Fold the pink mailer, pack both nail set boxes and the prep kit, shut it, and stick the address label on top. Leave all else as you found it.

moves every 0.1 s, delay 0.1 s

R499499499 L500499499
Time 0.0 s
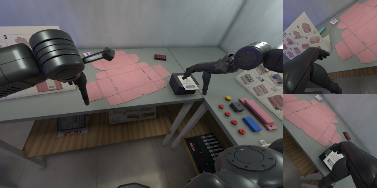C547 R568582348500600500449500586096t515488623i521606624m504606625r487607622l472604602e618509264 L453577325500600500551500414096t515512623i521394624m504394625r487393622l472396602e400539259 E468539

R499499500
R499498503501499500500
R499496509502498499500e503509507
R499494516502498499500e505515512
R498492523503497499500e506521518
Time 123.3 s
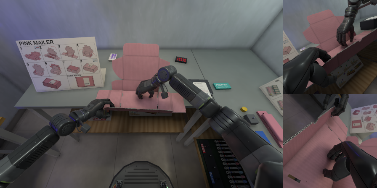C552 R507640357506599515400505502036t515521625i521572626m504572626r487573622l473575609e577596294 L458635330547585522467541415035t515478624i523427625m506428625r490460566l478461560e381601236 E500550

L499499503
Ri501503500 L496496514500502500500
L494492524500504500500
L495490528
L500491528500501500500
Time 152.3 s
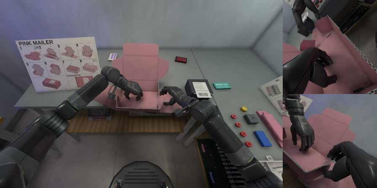C552 R529627345460585534478455586038t514520625i521572626m504572626r487573622l473575609e595616244 L488640354495599514400494505035t515479624i521431625m504428625r488427622l473425609e417597294 E500550

R473503500504503497500t501503499 L497508499i501492502
R475507499495498497500 Li501492502
R477510499485495495500 Li501491501
R479514499476495493500t501500500
R482516496472497492500
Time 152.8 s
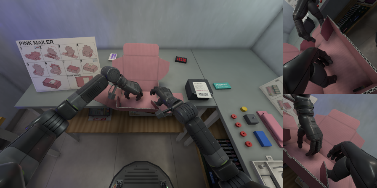C552 R516630346467588533476458588034t514523624i521572626m504572626r487573622l473575609e580623248 L488640355495599514400494505035t515479624i521430625m504428625r488427622l473425609e417597294 E500550

R484517493473498492500 Li500491502
R489513493481499494500t502499501
R496506497491500497500 Li500490502
Rt501498501
hold
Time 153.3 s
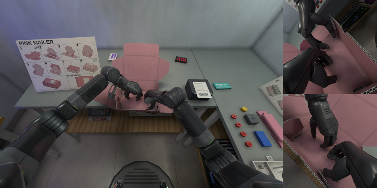C552 R510637342476597496471497596034t515523624i521572626m504572626r487573622l473575609e573620263 L488640354495599514400494506036t515479624i521429625m504428625r488427622l473425609e417597294 E500550

hold
Rt500497500 Li501489501
hold
hold
Rt500497500 Li501489502
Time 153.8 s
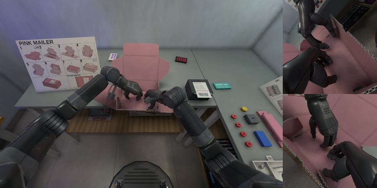C552 R510637342476597496471497596035t516522624i521572626m504572626r487573622l473575609e573620263 L488640354495599514400494506036t515479624i521429625m504428625r488427622l473425609e417597294 E500550

hold
hold
hold
hold
Rt499498500 Li501488501
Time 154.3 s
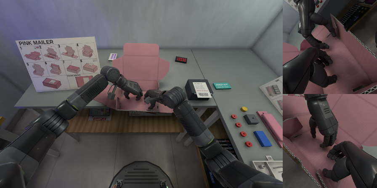C552 R510637342476597496471497596036t515521624i521572626m504572626r487573622l473575609e573620263 L488640354495599514400494505036t515479624i521428625m504428625r488427622l473425609e417597294 E500550

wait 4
R505494503509500503500
R512485507522500507500
R518481507531502510500
R521483505534504510500
R524488503530506508500t500500501
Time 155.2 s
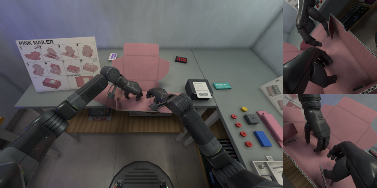C552 R514632345468592523474468591037t515520624i521572626m504572626r487573622l473575609e579622252 L488640354495599514400494505036t515479624i521428625m504428625r488427622l473425609e417596294 E500550

R528492503522507506500t500501501
R527483503512503505500t500502500 Li500488502
R522466502504497505500
R515458501497496507500
R508463501491501511500
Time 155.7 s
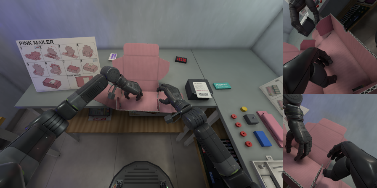C552 R526621347461575553483437576036t515521625i521572626m504572626r487573622l473575609e588621239 L488639355495599514400494505036t515479624i521428626m504428625r488427622l473425609e417597294 E500550

R502478501486505515500e496501510 L498509500i501487501
R500495500482507519500e491504504 L496509500
R501505500480508521500e487506499 L493509501
R502508500480509522500e483508496 L490509501
R502508501480509522500 L488509502
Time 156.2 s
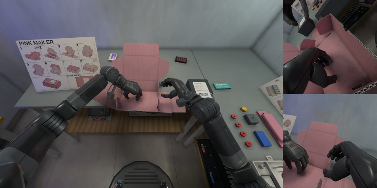C552 R528611346442572538507458590036t515522624i521572626m504572626r487573622l473575609e588620243 L487639355495599514400494506037t515479624i521425626m504428625r488427622l473425609e416596294 E500550

R501508500480509521500 L486509503i500494500
R501509500480508521500 L485509503i500499500
R501509500480508521500 L485509503i499505500
R501509499480509521500 L487508503i499511500
R500508499480509521500 L488508502i499516500
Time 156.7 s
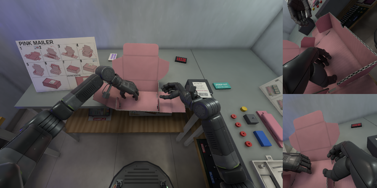C552 R527615345420554525531501595036t515522624i521572626m504572626r487573622l473575609e579624241 L481639356496599514400495506045t515479624i522410626m504428625r488427622l473425609e413596293 E500550

R499506499486506516500 L490508501i499520499
R499503500494503507500 Li499522499
Li500521498
Li500517498
L495507500i501512498
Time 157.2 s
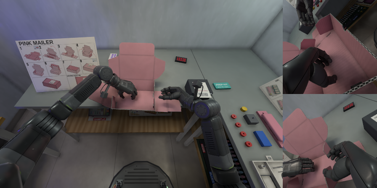C552 R527617344411540524537528589036t515522624i521572626m504572626r487573622l473575609e573626240 L479640356496599514400495506037t515479624i520426625m504428625r488427622l473425609e412596293 E500550

hold
Li501502500
R499499500 Li500498501
Li500497501
Li500495502
R499499501 Li500493502
Li501492502
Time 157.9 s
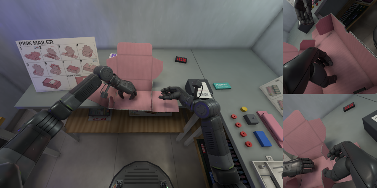C552 R527617344412540524537527589036t515522624i521572626m504572626r487573622l473575609e573626240 L479640356494599514400493505032t515479624i521436624m504428625r488427622l473425609e412596293 E500550

Ri500501500 Li501491502
R500500500t500492501i500511500m500505500r500501500 Li501490502
Rt498472500i500529497m500522499r500512500l499505499 Li501488502
Rt499457493i500545488m500540493r500530497l498520496 Li500487502
Rt500455484i500541485m500546486r500547487l497535488 Li500486502
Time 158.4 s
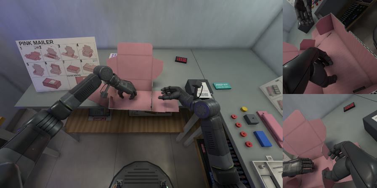C552 R527617344412540524537527589055t514512626i521585626m504580626r487576622l472576609e573626240 L479640356494599514400493505033t515479624i521434624m504428625r488427622l473425609e412595293 E500550

Rt499468483m500537484r500544483l495541477 Li500486503
Rt499483487i500514490l499528480 Li501485503
Rt501494493r500511492l501513487 Li501484503
Ri500504497l501505494 Li501483502
R499502502 Li501482502
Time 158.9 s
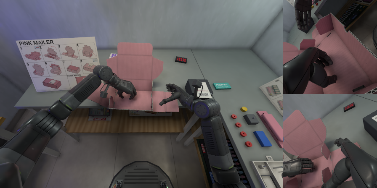C552 R527617344412540524537527589096t513464607i521629608m504630609r487630605l469622587e574626240 L478640357494599514400493505034t515479624i521433625m504428625r488427622l473425609e412595293 E500550

R492511506 Li501481502
R485520511499501500500l500501499e495501504 Li501481502
R481523513500502500500e497500506 Li501481501
R481521513502501500500e494501505
R483515513506499500500e493501504
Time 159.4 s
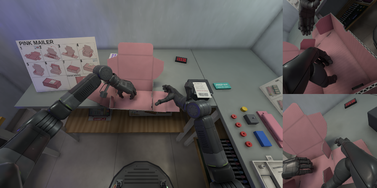C552 R522624348412540525538528588096t515464606i521630607m504631609r487630604l469625583e572626242 L478640357494599514400493505036t515479624i521429625m504428625r488427622l473425609e412595293 E500550

R486510513508498500500e500499506
R492506514505498500500e505497511
R498505515502498500500
R500505515500497500500 Li501487501
R500505516500496501500 Li501488501
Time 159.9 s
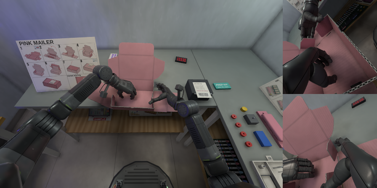C552 R516629355411538525534520592096t517463606i521630607m504631609r487630604l469625583e572625247 L478640357495599514400494505037t515479624i521425625m504428625r488427622l473425609e412595293 E500550

R498506516501494501500t497501501
R496506514502492501500
R494507511506490501500 Li501489501
R494507507509490501500t497501501
R498507503507494500500t494501501 Li501490502
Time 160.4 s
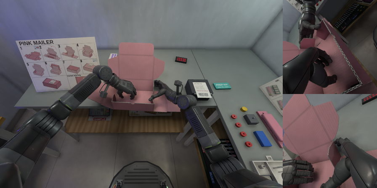C552 R513631362407535515522517596096t519463606i521630607m504631609r487630604l469625583e577621258 L478640357495599514400494505037t515479624i521425625m504428625r488427622l473425609e412595293 E500550

Rt490501501
Rt489501500 Li501490502
Li501490501
Rt484502500 L500503499
Rt486502500 L501481500500501501500
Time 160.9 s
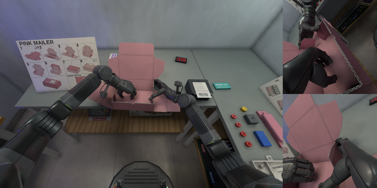C552 R513632363407534512517512598096t523463606i521630607m504631609r487630604l469625583e579620260 L479639357495599514400494505037t515479624i521427626m504428625r488427622l473425609e412595293 E500550

Rt485502500 L501457500500502501500i501491500
Rt483502500 L494441501i500505499
Rt482502500 L484442499500498498500i499509499
Rt481503500 L468455497500494492500i499509499
R499506497503499499500t481503500 L454467495500490486500
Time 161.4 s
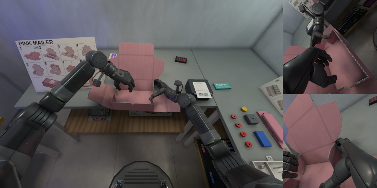C552 R513632363407534512517513598096t520463606i521630607m504631609r487630604l469625583e579620260 L475618356495599515400494506039t515479624i521423626m504428625r488427622l473425609e408588296 E500550

L444478494500487482500
R499507496 L440485493500485480500
Rt493501500 L439492493500483480500
Rt509498500 L440499493501481481500
Rt512498500 L444513494503478485500e473505446
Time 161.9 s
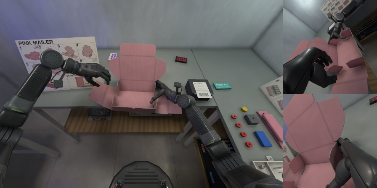C552 R513633363407535511516511598096t502466606i521630607m504631609r487630604l469625583e579620259 L448607354523596517405526481036t515479624i521427626m504428625r488427622l473425609e387589276 E500550

Rt510498500 L447527495504475488500
Rt505499500 L451535496504474490500
L458540497505476489500
L479547500509482486500
L501550501512488484500
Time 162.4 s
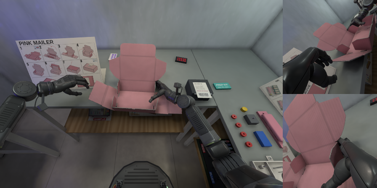C552 R513633363407535512516511598096t515464606i521630607m504631609r487630604l469625583e579620259 L421620353535586537431550448036t515479624i521427626m504428625r488427622l473425609e379596249 E500550

L519530501509495489500
L529504500505502495500
L529486501505508496500
L526479501505512494500
L524477502505514492500
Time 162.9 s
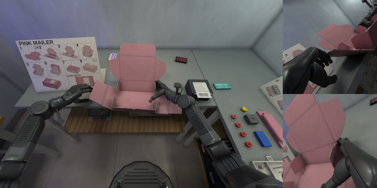C552 R513633363407535512516510598096t515464606i521630607m504631609r487630604l469625583e579620259 L429630354548572550445569453036t515479624i521427626m504428625r488427622l473425609e393611244 E500550

L524477502505514493500
L527480501504514495500e504498521
L530483501501513498500
L533489501499512501500
L535494501499512503500
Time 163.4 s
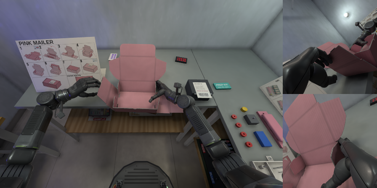C552 R513633363407535512516511598096t515464606i521630607m504631609r487630604l469625583e579620259 L444619354566563540443577472036t515479624i521428626m504428625r488427622l473425609e396611255 E500550

L534501501499514503500i501500500
L530505501498514503500
L518504501499509502500
Ri500499500 L507501500i500499500
hold
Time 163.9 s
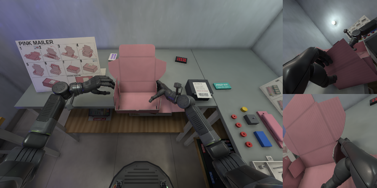C552 R513633363407535512516511598096t515464606i521630607m504631609r487630604l469625583e579620259 L459620354570567523435574484036t515479624i522429625m504428625r488427622l473425609e401609266 E500550

L500499499500500500500
hold
Ri502494507 Li500498500
hold
hold
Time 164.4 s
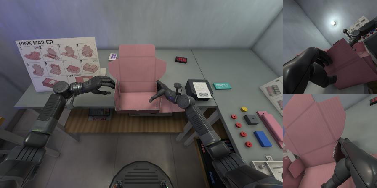C552 R513633363407535512516511598096t515464606i521629608m504631609r487630604l469625583e579620259 L459620354571567523435574484036t515479624i521429625m504428625r488427622l473425609e401609267 E500550

Ri500497502
Li499498500
hold
hold
Li500499501
hold
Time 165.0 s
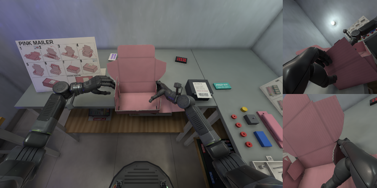C552 R513633363407535512516511598096t515464606i522624613m504631609r487630604l469625583e579620259 L459620354571567523435574484036t515479624i520427625m504428625r488427622l473425609e401609267 E500550

hold
L501499499
hold
Li501499500
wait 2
R501499499
hold
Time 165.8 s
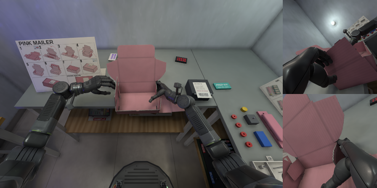C552 R513633363407535512516511598096t515464606i522624613m504631609r487630604l469625583e579620259 L459620354571567523435574484036t515479624i521427626m504428625r488427622l473425609e401609267 E500550

hold
R502499500t500501501i500501498m500498501r500498502l501499502 L499499497500498500500
R509497504t500500499i498507493m500500499r500501500l500500499 L490497486501489498500
R517494508l500500499 L480495475502480497500
R521490509t500500499i499504495m500501499 L472498474502478497500i499499500
R522488507500500500500i500501499l500499501 L468503480502480498500i499500500e491504449
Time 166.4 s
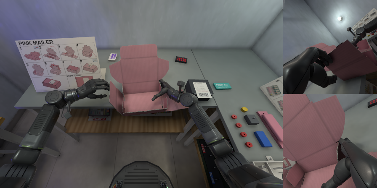C552 R518632365407535512516511598096t515464606i520630607m504630608r487631604l469625583e581619260 L453619348566565537441576473037t515479624i521427626m504428625r488427622l473425609e398612254 E500550

R520487501496503500500i501500500 L467511489500483500500i500501500e494501462
R515487493492507499500 L467516494498486502500e495498473
R508489482487510498500l500500501 L464517496496488505500
R502491477486512498500 L463511496494489507500
R501494484491509498500 L471490495489492512500
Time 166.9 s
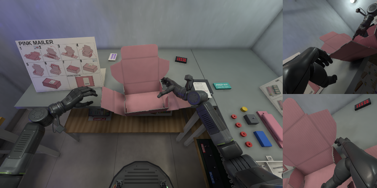C552 R525626361409538517527524593096t515464606i521630606m504631608r487631604l469624584e586617258 L433626344551569552448573455036t515479624i521428626m504428625r488427622l473425609e393612234 E500550

Rl500501499 L483468495484494516500
L502458498486502517500
L522457503490515516500e471455540
L534462506492523514500e500490555
L540467508493526513500e522514563
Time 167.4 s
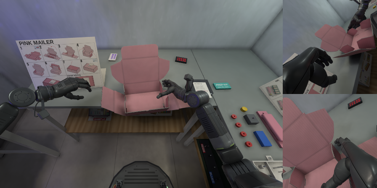C552 R525625359411540520533528590096t515464606i521630606m504631608r487631604l469625583e585619255 L432610343530589534427544448036t515479624i521428626m504428625r488427622l473425609e372587242 E500550

L547476509495526513500e533518569
L553492510496521515500e535509565
L557505510497517517500
L558510510498515517500
L558513509498514517500
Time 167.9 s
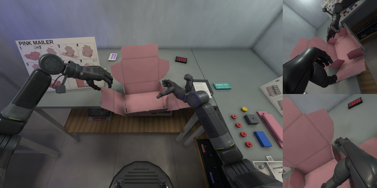C552 R525625359411540520533528590096t515464606i521630606m504631608r487631604l469625583e585619254 L458605346513598516403516480036t515479624i521428626m504428625r488427622l473425609e388592275 E500550

L557515509499513516500
L549522508499511513500
L533537505499507508500
L518548503
L511550502
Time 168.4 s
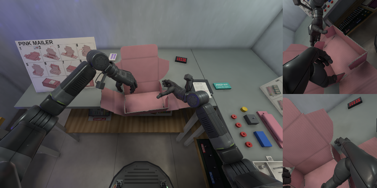C552 R525625359411540520533529590096t515464606i521630606m504631608r487631604l469625583e585619254 L481620350492599513400492499036t515479624i521428626m504428625r488427622l473425609e409591294 E500550

L507543502
L504533500
L501524500501500500500
L501518499
L499514500
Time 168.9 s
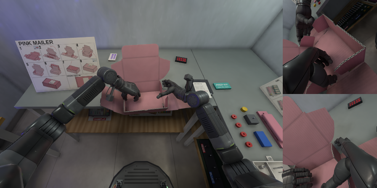C552 R525625359411540520533528590096t515464606i521630606m504631608r487631604l469625583e585619254 L484639351492599513400492499036t515479624i521428626m504428625r488427622l473425609e414599290 E500550

L495509505
L492509509500501501500i500497501
L490509512i499496501
L489508513
L489509514500500502500i499496501
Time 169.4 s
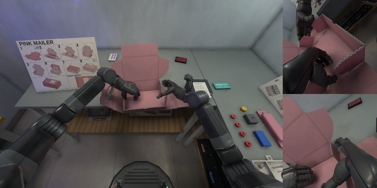C551 R525625359411540520533528590096t515464606i521630606m504631608r487631604l469625583e585619255 L483640355495599514400495500036t515479624i522429625m504428625r488427622l473425609e415599292 E500550

L490509513i499497501
L490508513500500503500
L490509511500500503500
L492509507
hold
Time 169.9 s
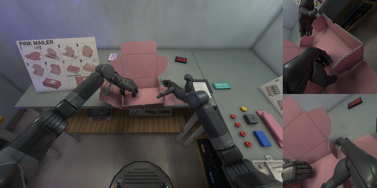C552 R525625359411540520533528590096t515464606i521630606m504631608r487631604l469625583e585619255 L481640361495599514400495502037t515479624i521426625m504428625r488427622l473425609e417596295 E500550

Li499500501
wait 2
Li498501501
R499500503
hold
R499501502 Li499501501
hold
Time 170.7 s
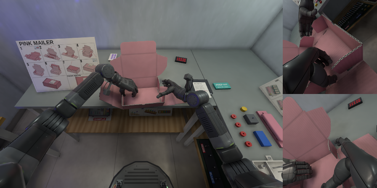C552 R525625360411540520533528590096t515464606i521630606m504631608r487631604l469625583e585619256 L481640361495599514400495502037t515479624i520427626m504428625r488427622l473425609e417596295 E500550

hold
L494510502i500501500
L489510503500501503500
L484509504500502503500
L481509504500502503500
L482509502500502503500i500503500
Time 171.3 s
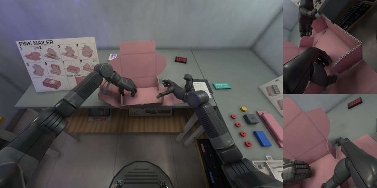C552 R525625359411540520533528590096t515464606i521630606m504631608r487631604l469625583e584619255 L478640362496599514400495504037t515479624i520426626m504428625r488427622l473425609e416596295 E500550

R499499501 L480509502500502503500i500507499
L479509502500503503500i500512498
L480509502500503503500i501513498
L482508502500503503500i501513498
L486508500t500495500i501504500m500501500
